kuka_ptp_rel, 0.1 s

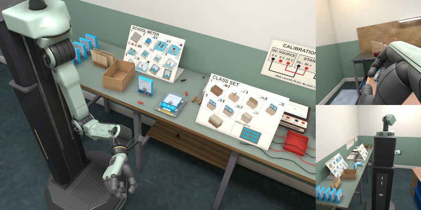R joints 13 5 119 -53 -63 90, 608 -280 1022, 74 -39 -55, -16 -89 42, 8, tips 22 37 129, 24 76 130, 8 53 90, -13 48 80. Torso joints 614. Base. Camera 922 -665 1947, -34 65 -68, 87 49 2

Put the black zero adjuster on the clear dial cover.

PTP_REL {A1 0.06, A2 -0.04, A3 0.09, A4 0.08, A5 0.02, A6 -0.05}
GRIP(9.0)
SET_base({forward 19.3, left 0.0, turn_left 0.00})
